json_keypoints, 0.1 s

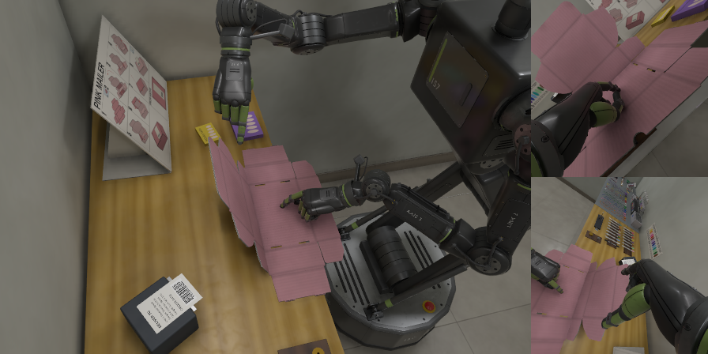R 561 -41 1061, -1 0 -100, 27 96 0, 69, tips 15 -10 124, 15 103 124, 6 43 74, -9 40 67, -21 39 60. L 404 27 753, 27 -7 -96, -92 26 -28, 0, tips 32 -78 95, 29 -109 122, 5 -40 64, -10 -38 58, -22 -37 54. Base. Camera 688 620 1680, -17 -62 -77, -97 23 4
{"right": {"points": [562.3, -41.7, 1181.4, 548.8, -83.9, 1061.3, 572.7, 1.7, 1061.4], "thumb": [15.3, -10.4, 123.6], "index": [15.2, 103.4, 124.5], "middle": [6.4, 43.5, 74.5], "ring": [-9.5, 40.0, 66.7], "little": [-21.1, 39.3, 59.8]}, "left": {"points": [371.4, 35.4, 868.1, 394.4, 29.7, 750.1, 412.9, 24.5, 755.6], "thumb": [32.5, -78.2, 94.7], "index": [28.8, -109.5, 121.6], "middle": [5.4, -40.1, 63.7], "ring": [-10.0, -38.0, 58.3], "little": [-22.2, -37.4, 54.0]}, "base": [0.0, 0.0, 0.000]}

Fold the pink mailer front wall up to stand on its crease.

{"right": {"points": [562.6, -41.8, 1181.1, 548.9, -84.6, 1061.1, 573.2, 2.4, 1061.2], "thumb": [14.8, -12.0, 123.0], "index": [15.2, 105.8, 124.1], "middle": [6.3, 44.0, 74.6], "ring": [-9.5, 40.0, 66.6], "little": [-20.8, 39.4, 59.9]}, "left": {"points": [372.8, 35.5, 862.7, 392.7, 31.7, 744.0, 411.3, 26.3, 749.0], "thumb": [32.9, -78.4, 95.4], "index": [27.8, -100.3, 124.6], "middle": [5.4, -40.1, 63.6], "ring": [-10.0, -38.1, 58.2], "little": [-22.1, -37.4, 53.9]}, "base": [0.0, -0.1, 0.000]}
